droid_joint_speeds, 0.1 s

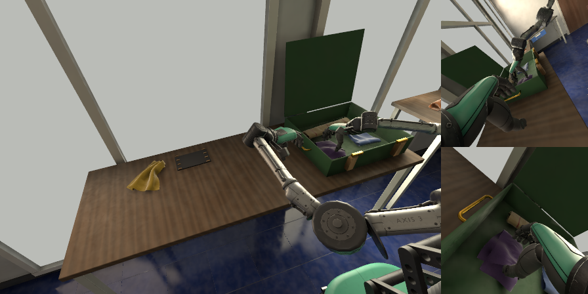R joints 58 4 -69 72 15 -74 64, 573 77 53, 8 -1 -100, 100 1 8, 65, tips 15 7 125, 21 86 125, 4 87 125, -12 87 121, -28 90 109. L joints 33 60 -18 75 119 -84 -77, 482 354 168, 10 -36 -93, -26 89 -37, 65, tips 15 -6 124, 21 -87 125, 4 -87 125, -12 -87 122, -28 -90 109. Torso joints 325. Base. Camera -30 735 700, 76 -16 -63, -27 -96 -8

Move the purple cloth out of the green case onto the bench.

[-0.04, -0.05, -0.02, -0.14, -0.05, 0.11, 0.02, 0.32, 0.000, 0.000, 0.000, 0.000, 0.000, 0.000, 0.000, 0.000, 0.000, 0.000, 0.000, 0.000, 0.000, 0.000, 0.000, 0.00, 0.00, 0.00, -0.01, 0.00, 0.00, 0.00, 0.32, 0.000, 0.000, 0.000, 0.000, 0.000, 0.000, 0.000, 0.000, 0.000, 0.000, 0.000, 0.000, 0.000, 0.000, 0.000, 0.000, 0.000, 0.000, 0.00]
